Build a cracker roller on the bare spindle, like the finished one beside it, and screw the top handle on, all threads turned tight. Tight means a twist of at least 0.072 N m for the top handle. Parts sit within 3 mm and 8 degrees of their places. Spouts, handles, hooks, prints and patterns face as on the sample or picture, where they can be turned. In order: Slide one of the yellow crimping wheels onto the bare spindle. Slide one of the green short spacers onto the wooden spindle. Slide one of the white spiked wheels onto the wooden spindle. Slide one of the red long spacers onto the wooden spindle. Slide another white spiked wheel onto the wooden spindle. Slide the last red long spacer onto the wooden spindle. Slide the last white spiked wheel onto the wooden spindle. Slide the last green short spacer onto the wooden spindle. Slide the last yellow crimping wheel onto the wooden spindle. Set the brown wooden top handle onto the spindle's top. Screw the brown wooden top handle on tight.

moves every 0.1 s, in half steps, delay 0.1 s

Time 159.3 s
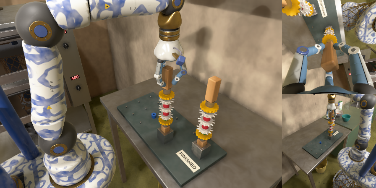C536 R523588384500600500404500528028t500478646i519510646m480512646e448529353

R500498500500546500500
R500498500500564500500
R500498500500582500500t500509496i489495495m511493495
R500498500500598500500t500510496i488494494m513492494
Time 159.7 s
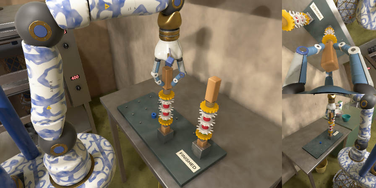C536 R523588384500600500423500563028t500478646i519510646m480512646e448529353

R500498500500606500500t500511495i486493493m514491493
R500498500501608501500t500512495m515490493
R500498500501608501500
R500498500499608501500m515490492
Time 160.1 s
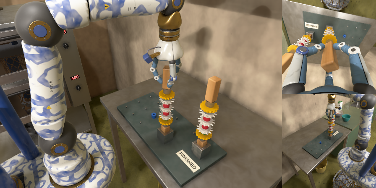C536 R523588384500600501491499600028t500479646i518510646m480512646e448529353

R500498500499610501500
R500498500500610500500
R499498499500608500500
R499498499500608500500
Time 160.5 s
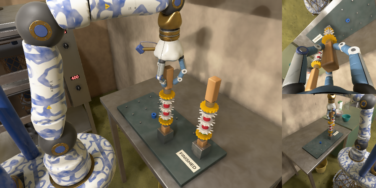C536 R523588384500600500567500574028t500479646i518510646m480512646e448529354

R500498500500608500500
R500498500500608500500
R500498500500610500500
R500498500500610500500
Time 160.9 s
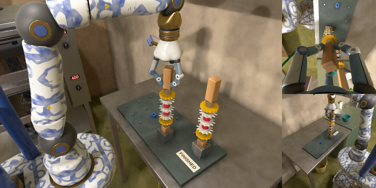C536 R523588384500600500600500501028t500479646i518510646m480512646e448529354

R500498500500608500500
R500498500500608500500
R500498500500608500500
R500498500500608500500
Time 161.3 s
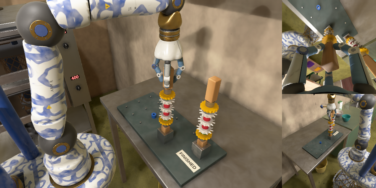C536 R523588384500600500569500428028t500479646i518510646m480512646e448529354

R500498500500610500500
R499498499500610500500
R499498499500608500500
R500498500500608500500
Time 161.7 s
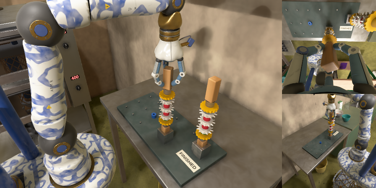C536 R523588384499600500494500400028t500479646i518510646m480512646e448529354

R500498500500598500500
R500498500499582499500i486493493m514489493
R500498500499556499500
R500498500500526500500
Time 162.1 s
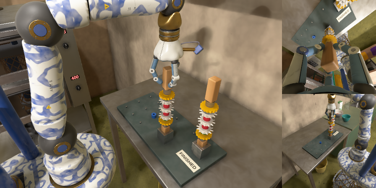C536 R523588384500600500433500426028t500479646i518510646m480511646e447529354

Rt500510496i489494495m512491494
Rt500508497i491496496m509492495
hold
Rt500504498i495498498m505496498
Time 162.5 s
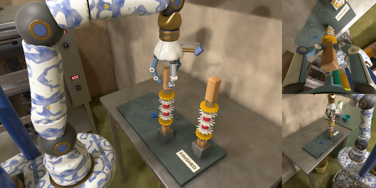C536 R523588384500600500428500431028t500478646i518510646m479511646e447529354

Rt500501500i500499500m501500500
Rt500499500i501500500m500501500
Rt500499500i502501500m499501500
Rt500498500i502501500
Rt500498500i502501500m498501500
Rt500494500i506503500m495503500
Ri506503500
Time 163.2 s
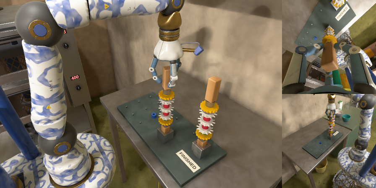C536 R523588384500600500428500431034t500475647i521512646m477513647e447529354

Rt500496500i505503500m497502500
Rt500498500m500501500
R500500500500490500500
R500500500500472500500
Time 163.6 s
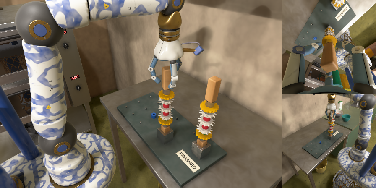C536 R523588384500600500428500431045t500470647i526515646m473516647e447529354

R500500500500454500500
R500498500500436500500
R500498500500418500500
R500500500500402500500
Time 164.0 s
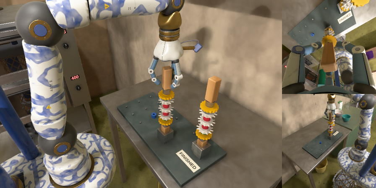C536 R523588384500600500455500411046t500469647i527515646m473516647e448529354

R501500499500394500500
R501500499500392500500
R500500500501392499500
R499500499501392499500
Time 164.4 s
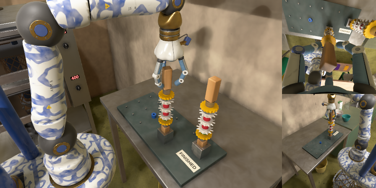C536 R523588384500600500530500405046t500469647i527515646m473516647e448529354

R499500499500392500500
R500500500500390500500
R501500501500390500500
R500498500500392500500
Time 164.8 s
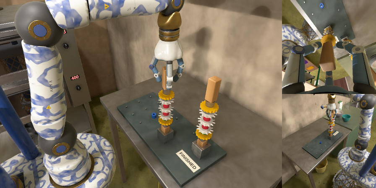C536 R523588384500600500590500457046t500469647i527515646m473516647e447529354

R500498500500392500500
R500500500500392500500
R500500500500392500500
R500500500500392500500
